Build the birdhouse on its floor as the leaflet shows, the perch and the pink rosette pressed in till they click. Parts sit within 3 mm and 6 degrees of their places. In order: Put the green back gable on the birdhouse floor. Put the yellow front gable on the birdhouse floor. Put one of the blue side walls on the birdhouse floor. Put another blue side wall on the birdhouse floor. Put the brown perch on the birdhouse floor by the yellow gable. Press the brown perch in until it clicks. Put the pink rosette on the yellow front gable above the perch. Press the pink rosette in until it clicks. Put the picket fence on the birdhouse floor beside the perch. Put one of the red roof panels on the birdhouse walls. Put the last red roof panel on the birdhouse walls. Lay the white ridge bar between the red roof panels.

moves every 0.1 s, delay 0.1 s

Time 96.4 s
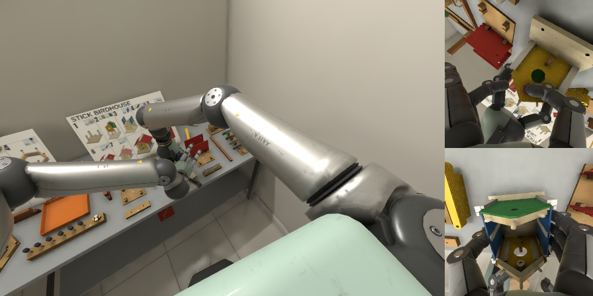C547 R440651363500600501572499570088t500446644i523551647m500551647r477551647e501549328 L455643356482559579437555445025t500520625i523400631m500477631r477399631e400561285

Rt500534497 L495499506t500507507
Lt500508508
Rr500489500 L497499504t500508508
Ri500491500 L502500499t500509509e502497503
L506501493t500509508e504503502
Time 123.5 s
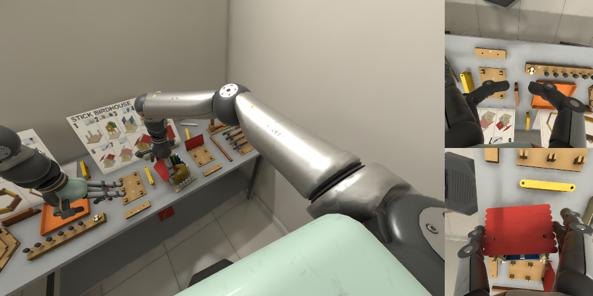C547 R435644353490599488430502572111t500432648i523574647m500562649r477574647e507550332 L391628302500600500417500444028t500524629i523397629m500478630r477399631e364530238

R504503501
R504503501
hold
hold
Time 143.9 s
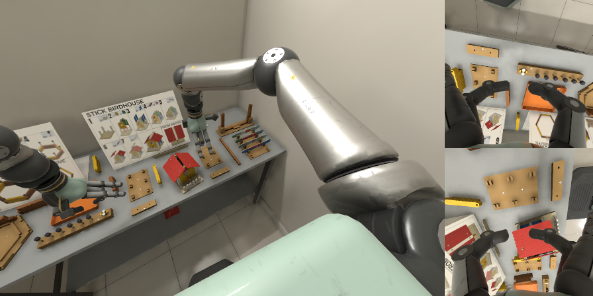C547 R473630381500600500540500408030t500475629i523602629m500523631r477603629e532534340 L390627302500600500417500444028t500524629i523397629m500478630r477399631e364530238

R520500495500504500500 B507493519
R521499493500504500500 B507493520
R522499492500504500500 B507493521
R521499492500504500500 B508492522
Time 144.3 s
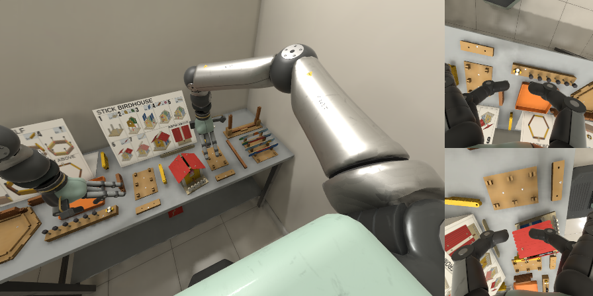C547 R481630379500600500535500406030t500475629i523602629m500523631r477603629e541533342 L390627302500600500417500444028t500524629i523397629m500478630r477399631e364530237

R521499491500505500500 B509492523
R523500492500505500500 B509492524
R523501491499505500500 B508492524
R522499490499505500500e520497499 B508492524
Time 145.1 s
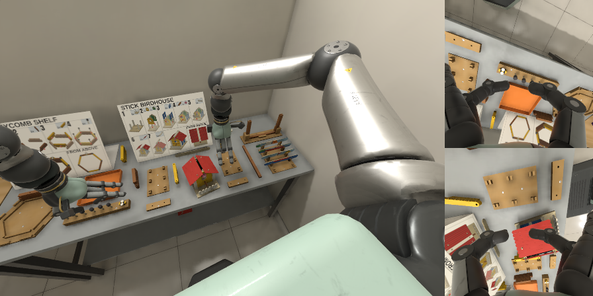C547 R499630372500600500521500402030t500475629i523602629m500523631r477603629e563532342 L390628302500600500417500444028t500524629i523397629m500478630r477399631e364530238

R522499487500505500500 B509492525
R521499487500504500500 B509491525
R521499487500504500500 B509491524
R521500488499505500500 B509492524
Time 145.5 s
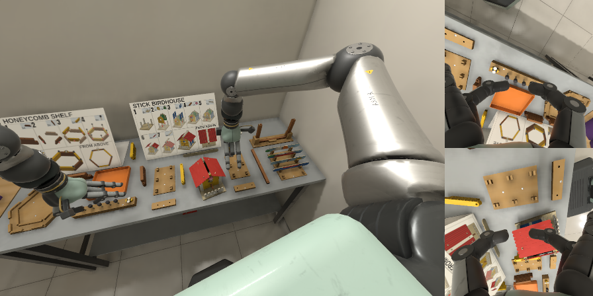C547 R508630367500600500514501401030t500475629i523602629m500523631r477603629e573533340 L390628302500600500417500444028t500524629i523397629m500478630r477399631e364530238

R520500487499505500500 B509492524
R519499486500505500500 B508492523
R519499486500504500500 B508492523
R518499486500504500500 B508492522
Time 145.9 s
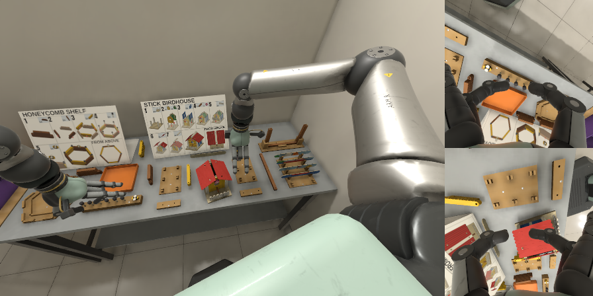C547 R517630361500600500507500400030t500475629i523602629m500523631r477603629e583534337 L390628302500600500417500444028t500524629i523397629m500478630r477399631e364530237

R517499487500504500500 B508493521
R516500488500504499500e513499494 B507493520
R515499488500504499500e512499494 B507493520
R514499487500504500500e513501493 B507493519
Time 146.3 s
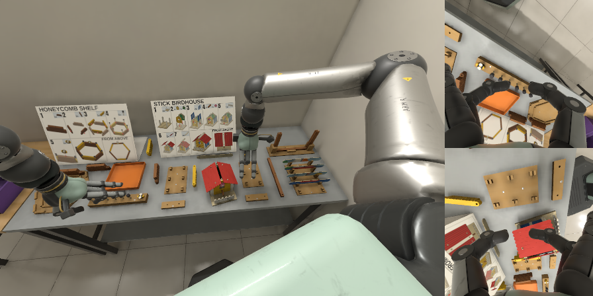C547 R524630356500600500501500400030t500475629i523602629m500523631r477603629e590534334 L390628302500600500417500444028t500524629i523397629m500478630r477399631e364530238

R514499487499503500500 B507494518
R513500489499503500500 B506495517
R511499490500503500500 B505495515
R510499490500503500500 B505495514
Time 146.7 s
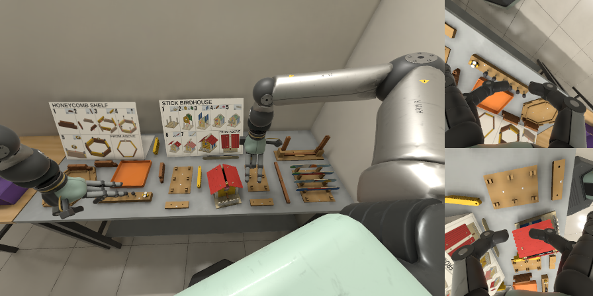C547 R530630351500600500495500400030t500475629i523602629m500523631r477603629e596535331 L390627302500600500417500444028t500524629i523397629m500478630r477399631e363530238

R509499490500503500500 B505495513
R509500492500502500500 B504496511
R508500493500502500500 B503497510
R506499493 B503497509
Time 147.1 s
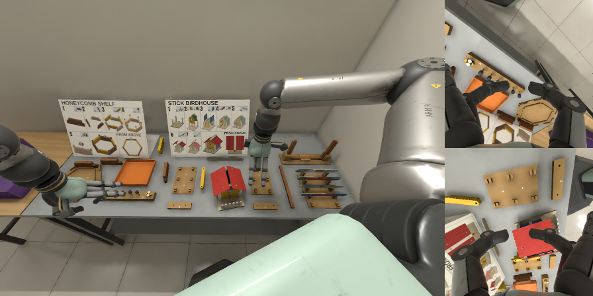C547 R534630348500600500491500400030t500475629i523602629m500523631r477603629e601536328 L390627302500600500417500444028t500524629i523397629m500478630r477399631e364530238

R505499493500501500500 B503497508
R504499495500501500500 B502498506
R503499496500501500500 B502499504
R502499497 B501499503
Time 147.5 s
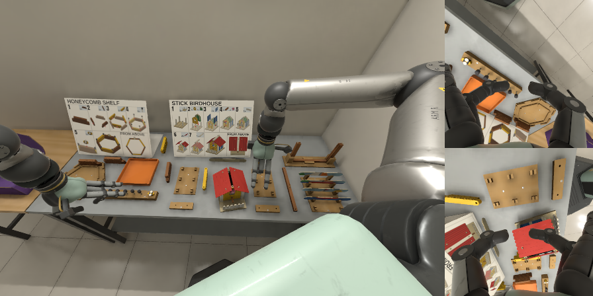C547 R536630346500600500489500401030t500475629i523602629m500523631r477603629e604537326 L390627302500600500417500444028t500524629i523397629m500478630r477399631e364530238

R501499498
hold
hold
hold
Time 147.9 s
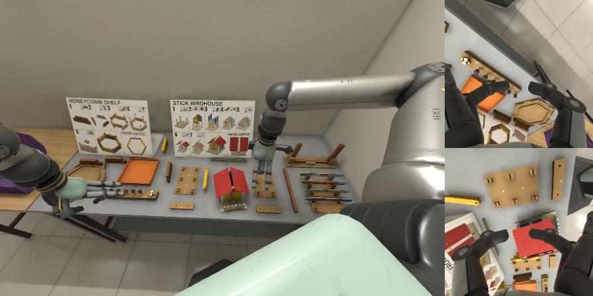C547 R537630345500600500489500401030t500475629i523602629m500523631r477603629e604537326 L390627302500600500417500444028t500524629i523397629m500478630r477399631e364530238

R501499500
R507500506500501500500
R515501515500502500500
R525503525500503500500
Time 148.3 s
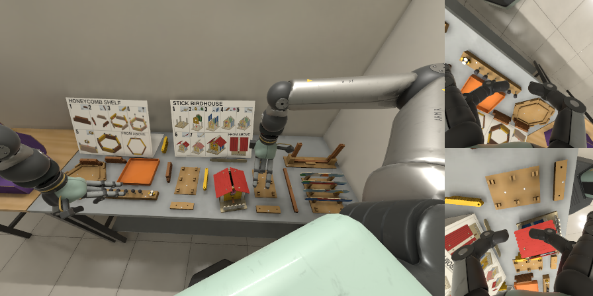C547 R539630347500600500488500401030t500475629i523602629m500523631r477603629e605537325 L390627302500600500417500444028t500524629i523397629m500478630r477399631e364530238

R532504534500504500500
R536504539500504500500
R535505541501504499500
R530506542501505499500e494499505
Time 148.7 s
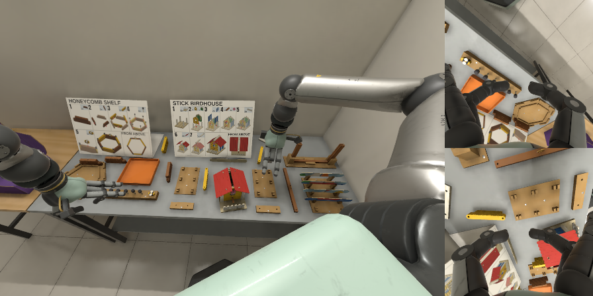C547 R552632363499600499482499402030t500475629i523602629m500523631r477603629e609540322 L390627302500600500417500444028t500524629i523397629m500478630r477399631e363530238

R523507544501505500500e486496511
R518508546501505500500
R516509546501504499500
R515510545501504499500
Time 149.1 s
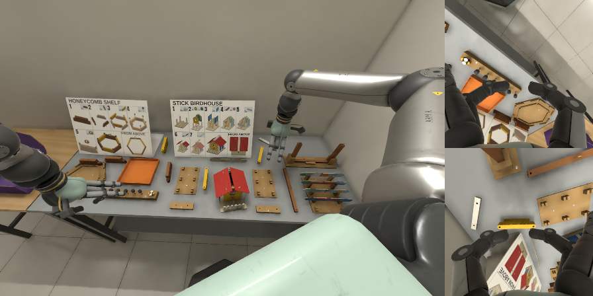C547 R562636383500600499475499403030t500475629i523602629m500523631r477603629e605539326 L390627302500600500417500444028t500524629i523397629m500478630r477399631e364530238

R514511543501504500500
R513515535501504500500
R512520527501503500500
R510524519501502500500
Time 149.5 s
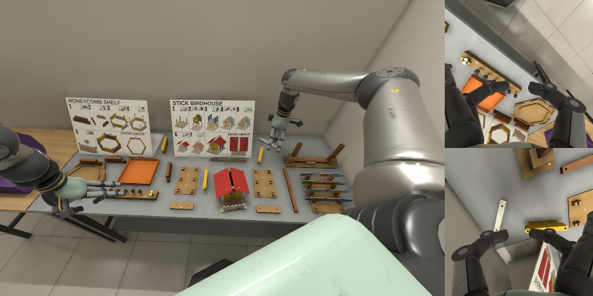C547 R568642400500600499470499405030t500475629i523602629m500523631r477603629e593542334 L390627302500600500417500444028t500524629i523397629m500478630r477399631e364530237

R508525513501502500500
R506520508
R504513504501501499500
R502505501
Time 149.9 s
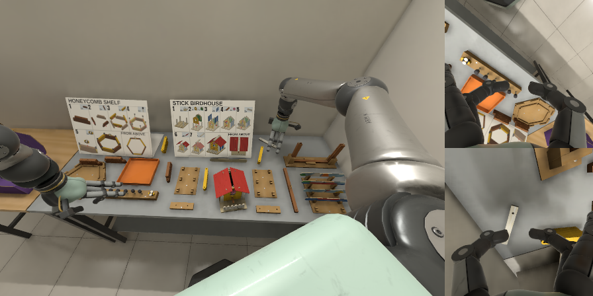C547 R571652406500600499468499405030t500475629i523602629m500523631r477603629e585549338 L390627302500600500417500444028t500524629i523397629m500478630r477399631e364530237

hold
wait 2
R500499499
hold
R500502499t500499500m500502500
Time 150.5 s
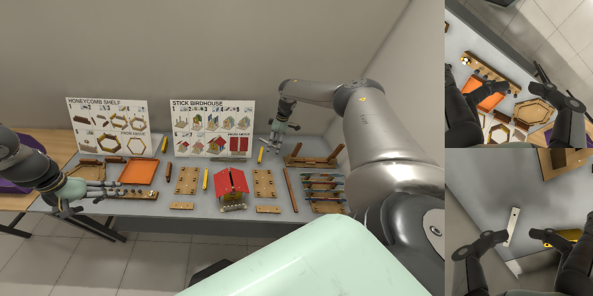C547 R572653406500600500467500405030t500475629i523602629m500523631r477603629e584550338 L390627302500600500417500444028t500524629i523397629m500478630r477399631e364530237

R500506501
R500510503500501500500
R500514505
R501516505
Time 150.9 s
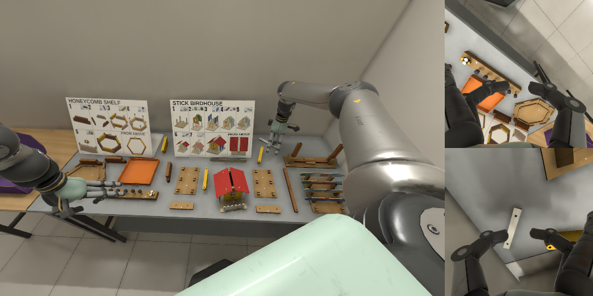C547 R572656407500600500467500406032t500475629i523602629m500524631r477603629e581552339 L390627302500600500417500444028t500524629i523397629m500478630r477399631e363530237

R501515503
R501513500
R500511499
R500510499
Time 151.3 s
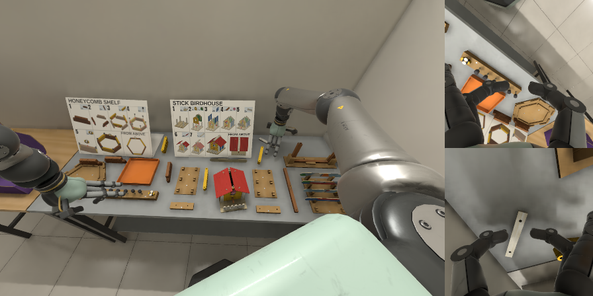C547 R572663409500600499467500406032t500474629i523602629m500525631r477603629e576558340 L390627302500600500417500444028t500524629i523397629m500478630r477399631e364530237

R500509498
R500507498
R500504498
R500502498
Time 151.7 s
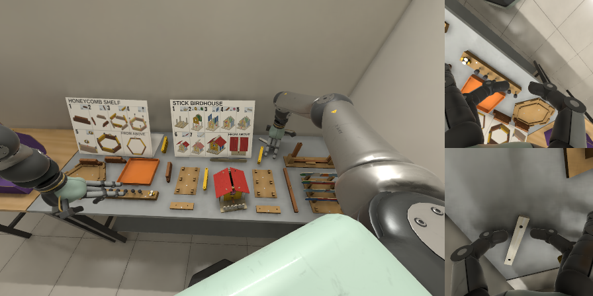C547 R572667409500600500467500406032t500474629i523602629m500525631r477603629e574561341 L390627302500600500417500444028t500524629i523397629m500478630r477399631e364530237

hold
hold
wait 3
R498498498
hold
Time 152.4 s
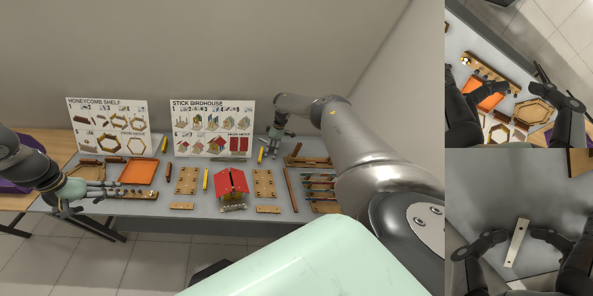C547 R572668409500600500467500406032t500474629i523602629m500525631r477603629e574562341 L390627302500600500417500444028t500524629i523397629m500478630r477399631e364530237

hold
hold
Rt500504500m500496500
Rt500506500m500495500
Rm500495500
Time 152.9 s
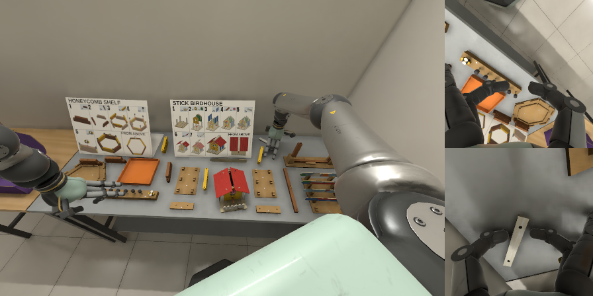C547 R572668409500600500467500406029t500476629i523602629m500523631r477603629e574562341 L390627302500600500417500444028t500524629i523397629m500478630r477399631e364530237

Rm500495500
Rt500502500m500495500
Rt500502500m500495500
Rt500503500m500495500
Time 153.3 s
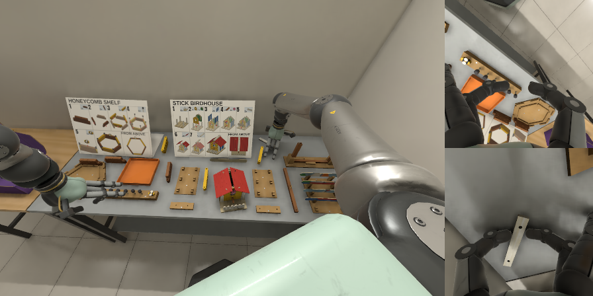C547 R572668409500600500467500406019t500480630i523602629m500517631r477603629e574562341 L390627302500600500417500444028t500524629i523397629m500478630r477399631e364530237

Rt500504499m500495500
Rt500504499m500498500
Rt500501498i500499501m500497498r500499501
Rt500502498i500495505m500495497r500496503
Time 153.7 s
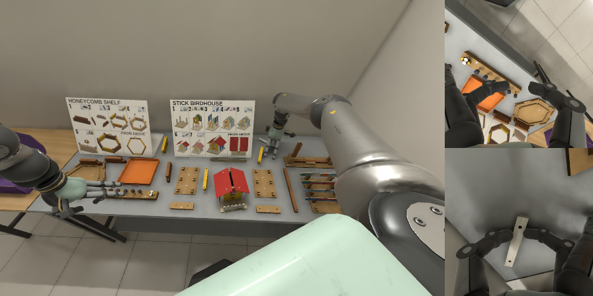C547 R572668409500600500467500406014t500482630i523602629m500514631r477603629e574562341 L390627302500600500417500444028t500524629i523397629m500478630r477399631e364530237

Rt500501498i500494505m500495497r500493506
Rt500503499i500494505m500495498r500494505
Ri500494505r500494505
Ri500494505r500494505
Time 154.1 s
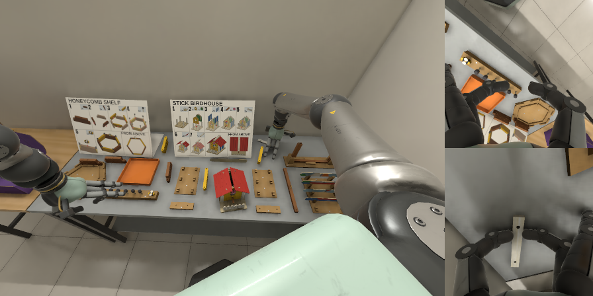C547 R571668409500600500467500406012t500483629i523597634m500512630r477597634e574562341 L390627302500600500417500444028t500524629i523397629m500478630r477399631e364530237

Ri500494505m500495498r500494504
R500499499501501500500t500503499i500495503
hold
R501501499501500500500
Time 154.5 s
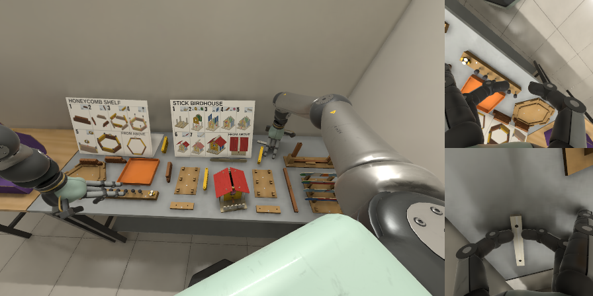C547 R571667409500600499466499406010t500483629i523593637m500511630r477592638e574562341 L390627302500600500417500444028t500524629i523397629m500478630r477399631e364530238

Ri500493504
hold
R501500500
R501498500t500504498i500493504m500495498
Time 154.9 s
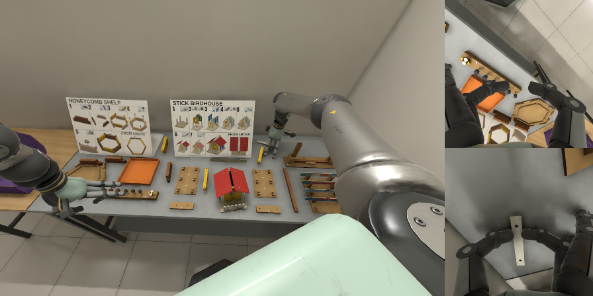C547 R571667409499600499466499406010t500483629i523591638m500511630r477591639e574562341 L390627302500600500417500444028t500524629i523397629m500478630r477399631e364530238

R501496500
R501494500i500494504
R501492499
R500492498
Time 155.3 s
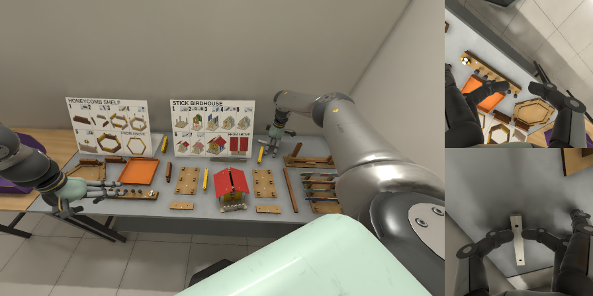C547 R572665409500600500466500406010t500484629i523585642m500511630r477587641e575560341 L390627302500600500417500444028t500524629i523397629m500478630r477399631e364530237

R499494498
R499497498
hold
hold
R500493498
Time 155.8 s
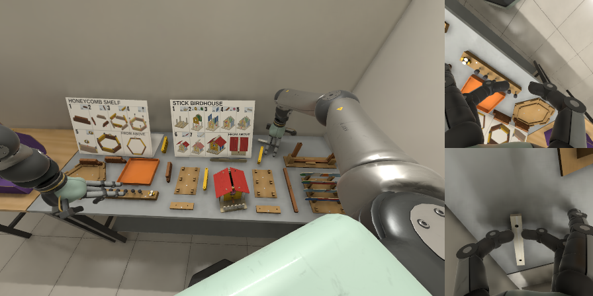C547 R571664409500600500466500406010t500484629i523583643m500511630r477586642e577559340 L390627302500600500417500444028t500524629i523397629m500478630r477399631e364530237

R500486498
R500477498
R499470498
R497465494
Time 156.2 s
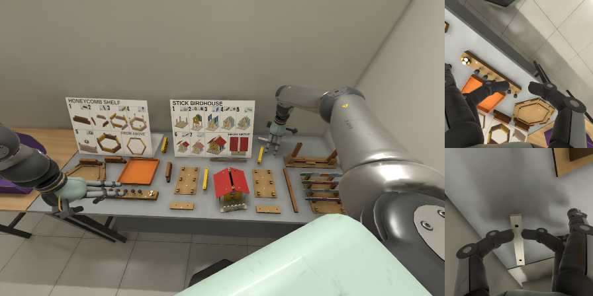C547 R572659409500600500466500406010t500484629i523583643m500511630r477586642e579555340 L390627302500600500417500444028t500524629i523397629m500478630r477399631e364530237

R495464489
R491463482500501500500
R487464475499502500500
R486471467499504500500
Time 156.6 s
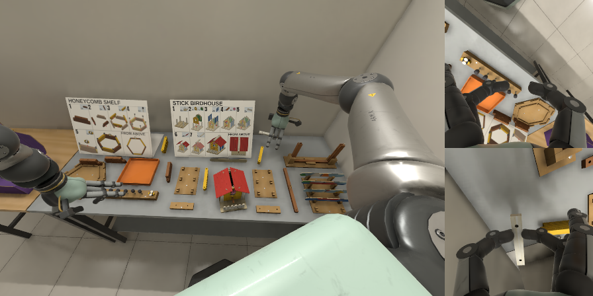C547 R569643405500600501466501406010t500484629i523583643m500511630r477586642e587545337 L390627302500600500417500444028t500524629i523397629m500478630r477399631e364530237

R485478461499506500500
R485484456499508500500
R484486453500508500500e524494483
R483488452500509500500e520490484
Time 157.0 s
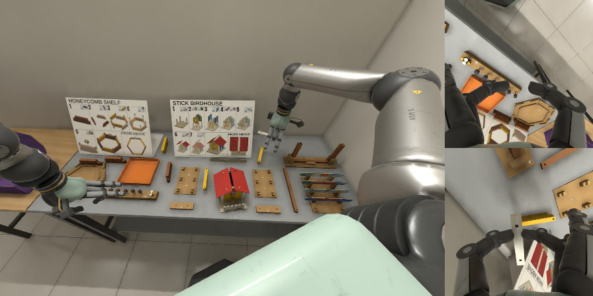C547 R563633390500600500458500409010t500484629i523583643m500511630r477586642e600541329 L390627302500600500417500444028t500524629i523397629m500478630r477399631e364530238

R481489452499510500500e514492488
R477492454498513501500
R472495457499516501500
R469497460499518500500e494496504
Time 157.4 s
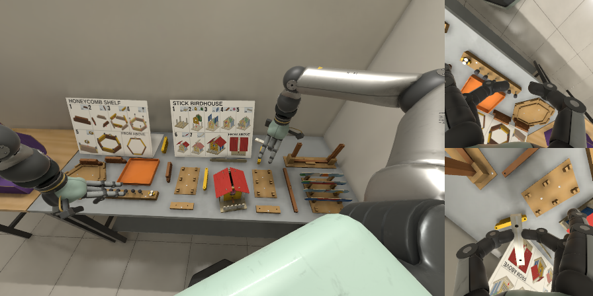C547 R555629370500600501444501417010t500484629i523583643m500511630r477586642e608539323 L390627302500600500417500444028t500524629i523397629m500478630r477399631e363530238

R467499461499520500500e487488508
R465498461499520500500
R465498460499520500500
R466499463500520501500
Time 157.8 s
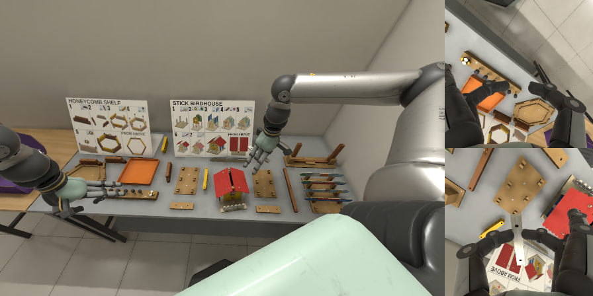C547 R541628353500600501423501436010t500484629i523583643m500511630r477586642e605535325 L390627302500600500417500444028t500524629i523397629m500478630r477399631e364530238

R465500467500519501500
R464501471499518501500e466491518
R463501476500516500500e460483518
R463502479500515500500e458485517
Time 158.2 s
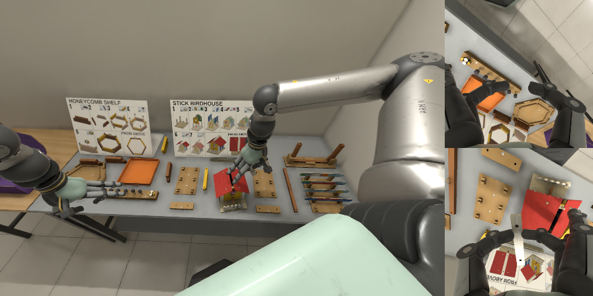C547 R525629338500600501408500460010t500484629i523583643m500511630r477586642e594533332 L390627302500600500417500444028t500524629i523397629m500478630r477399631e363530238

R465503481500514500500e459492515
R472506485500512501500
R480509489500508501500
R490510494500504501500
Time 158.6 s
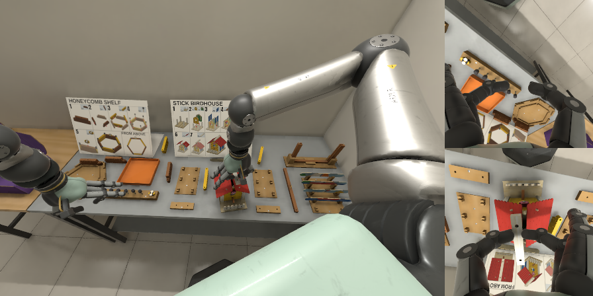C547 R511630331501600501402501480010t500484629i523583643m500511630r477586642e578529338 L390627302500600500417500444028t500524629i523397629m500478630r477399631e364530238

R497508498
R501504499
hold
hold
